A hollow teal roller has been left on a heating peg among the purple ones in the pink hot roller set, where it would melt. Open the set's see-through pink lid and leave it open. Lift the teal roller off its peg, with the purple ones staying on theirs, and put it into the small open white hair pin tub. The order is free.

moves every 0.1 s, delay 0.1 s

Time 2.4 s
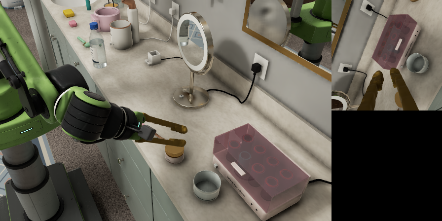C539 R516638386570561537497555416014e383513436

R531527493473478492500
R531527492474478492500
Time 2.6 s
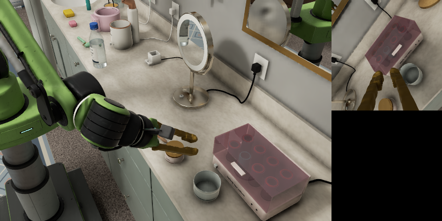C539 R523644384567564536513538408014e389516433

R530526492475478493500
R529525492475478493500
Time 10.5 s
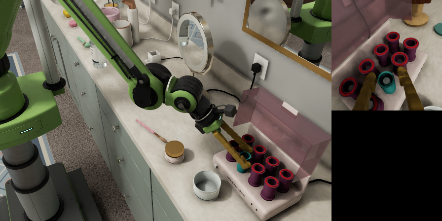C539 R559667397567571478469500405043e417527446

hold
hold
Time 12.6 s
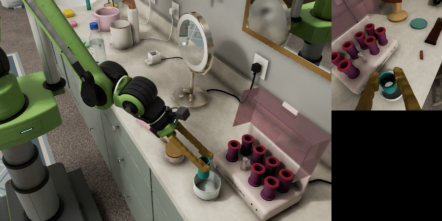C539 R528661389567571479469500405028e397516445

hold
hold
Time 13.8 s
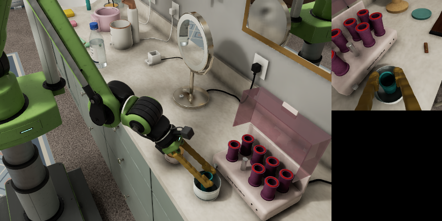C539 R532677388567571478469500405029e411525439

R499502500
hold
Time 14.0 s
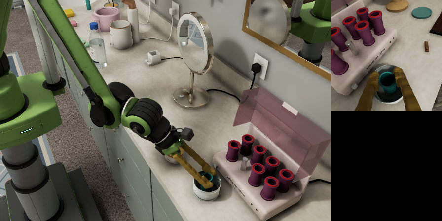C539 R532677388567571478469500405028e411525439

hold
R499500500500500500509
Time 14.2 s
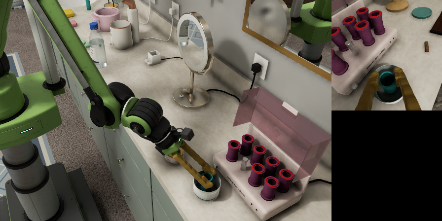C539 R532677388567571478469500405028e411525439

hold
hold
R499500500
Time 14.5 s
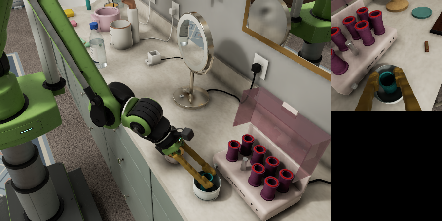C539 R532677388567571478469500405032e411525439

hold
hold
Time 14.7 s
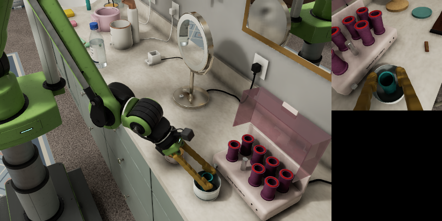C539 R532677387567571478469500405038e411525439

R497494501
R493483502
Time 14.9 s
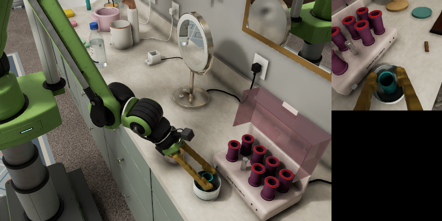C539 R531676388567571478469500405038e411525439

R488472504
R483466505
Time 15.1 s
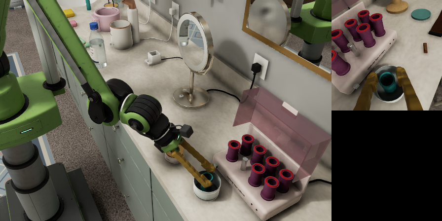C539 R530671388567571478469500405038e406521441

R481463506
R478460506
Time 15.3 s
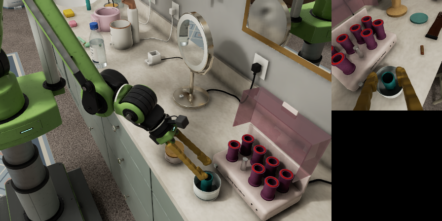C539 R526664389567571478469500405038e398517444

R478463507
R482470506
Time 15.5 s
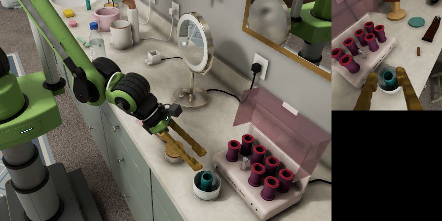C539 R521656391567571478469500405038e389512449

R489481504
R494491502
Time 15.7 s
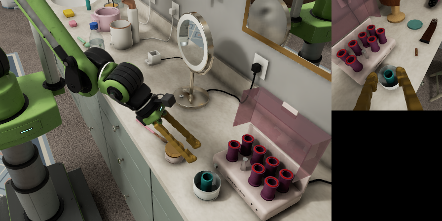C539 R519651392567571478469500405038e384510451

hold
R499500500
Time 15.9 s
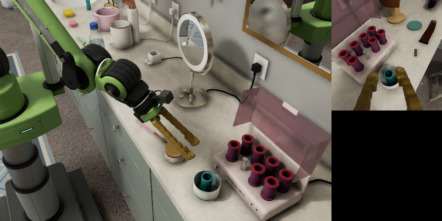C539 R519651392567571478469500405038e383510451

hold
hold
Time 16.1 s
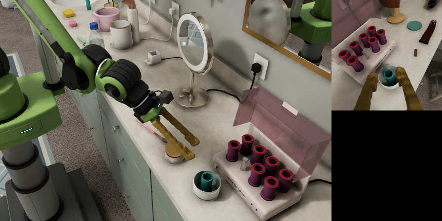C539 R519651392567571478469500405038e384510451

hold
hold
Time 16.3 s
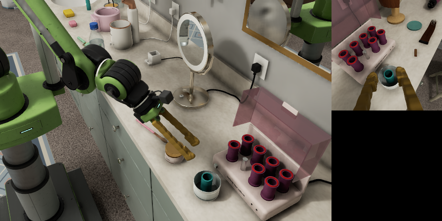C539 R519651392567571478469500405038e384510451

hold
hold
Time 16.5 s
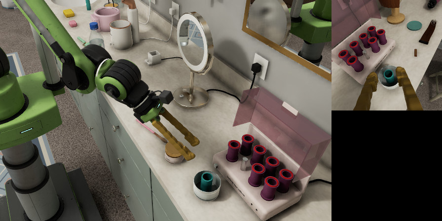C539 R519651392567571478469500405038e384510451

hold
hold
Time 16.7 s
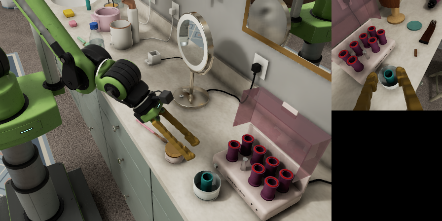C539 R519651392567571478469500405038e384510451

done
